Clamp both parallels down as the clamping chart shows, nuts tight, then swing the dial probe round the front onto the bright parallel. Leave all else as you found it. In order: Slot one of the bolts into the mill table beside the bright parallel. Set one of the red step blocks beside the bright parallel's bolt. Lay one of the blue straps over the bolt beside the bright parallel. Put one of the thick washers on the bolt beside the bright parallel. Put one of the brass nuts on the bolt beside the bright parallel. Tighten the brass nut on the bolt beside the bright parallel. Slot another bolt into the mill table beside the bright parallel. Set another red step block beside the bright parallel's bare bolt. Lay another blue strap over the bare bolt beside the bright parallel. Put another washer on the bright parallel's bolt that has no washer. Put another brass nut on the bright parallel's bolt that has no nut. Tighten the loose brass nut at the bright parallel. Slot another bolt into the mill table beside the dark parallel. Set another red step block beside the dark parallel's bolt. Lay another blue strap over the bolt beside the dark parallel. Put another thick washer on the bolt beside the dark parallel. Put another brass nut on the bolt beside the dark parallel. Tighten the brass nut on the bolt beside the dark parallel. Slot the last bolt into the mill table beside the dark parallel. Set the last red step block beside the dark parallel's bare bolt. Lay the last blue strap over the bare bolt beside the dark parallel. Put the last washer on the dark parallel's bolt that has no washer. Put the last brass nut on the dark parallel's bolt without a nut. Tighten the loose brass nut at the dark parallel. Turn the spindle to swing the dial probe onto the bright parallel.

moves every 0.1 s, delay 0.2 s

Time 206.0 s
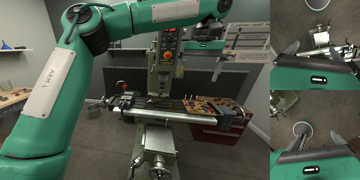C524 R636544243500600500585500447110e644531161 L561529344500600499415500553110e470490328 E532524

B550448507
B550447507
B550447507
B552446507
B552446507
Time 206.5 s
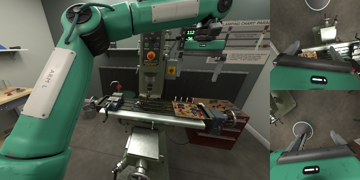C525 R636544243500600500585500447110e639531159 L561529344500600499415500553110e466490327 E532524

B552445507
B552445507
B552446507
B552446507
B551446507
